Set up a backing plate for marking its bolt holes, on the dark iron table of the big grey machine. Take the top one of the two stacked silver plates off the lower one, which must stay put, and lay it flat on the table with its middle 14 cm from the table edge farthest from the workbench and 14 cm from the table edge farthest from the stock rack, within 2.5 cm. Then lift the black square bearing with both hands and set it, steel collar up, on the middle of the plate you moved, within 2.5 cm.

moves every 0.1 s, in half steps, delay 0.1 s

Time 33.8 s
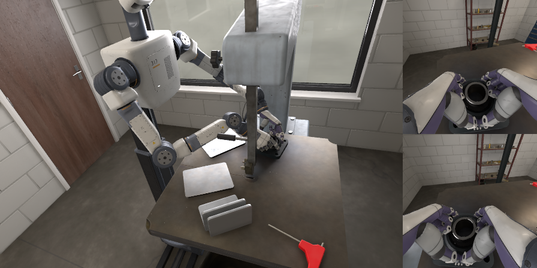C536 R559671455542581541566504425063t505496623i511603622m506544571r490541563l479539557e446647423 L562671460475583449408496538059t506501623i511397622m506456571r490460562l478461557e519630571

Rt510523502i505469503m500500498r500500498l500501498 Lt510479501i505528504m500500498
Rt510524501i505468502 L491510477t510478500i505530503r500499499
R515506521t510525501i505467502m500500499r500500498 L491506477t510476500i505531503m500500498r500500499
R515500521t510526501i505465502m500500499l500500499 L492500479
R517494521t510527501 L492494479t510474500i505533503r500500499l501500499
R517486521t510528501i505463502m500500499 L492486479t510473500i505534503m500500499
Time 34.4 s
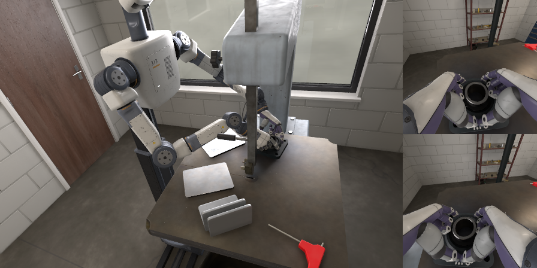C536 R559671455542581541566505425062t505497623i511603622m506544568r490541560l478541555e446647423 L562671460475583450408495538058t505500623i511397622m506456568r490459560l478460555e519630571

R515478521t511529500i506461501m500500499r499501499l500500499 L490480480t510472499i505536502r500499499
R511472522t511531500i506460501m500500498 L488472480t511471499i506537502m500499499r500499499l500499499
R507464523 L484464481t511470499i506539502m500499499r499499498
R505456522t511532500i506458501r500500499 L482458481
